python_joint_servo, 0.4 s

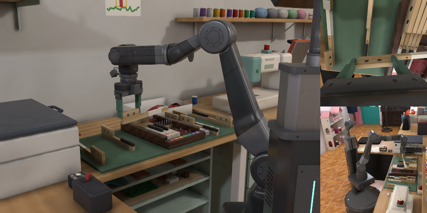R joints -65 32 61 0 86 13, 350 468 141, 0 0 -100, 79 -62 0, 89. Torso joints 226. Base. Camera -905 351 469, 97 0 -24, 0 -100 0
arm.servo_j([-1.134, 0.566, 1.065, 0.001, 1.507, 0.229])
arm.gripper.move(0.089)
torso.move(0.226)
base.move(0.000, 0.000, 0.000)

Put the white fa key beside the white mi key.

arm.servo_j([-1.028, 0.616, 0.988, -0.006, 1.532, 0.734])
arm.gripper.move(0.076)
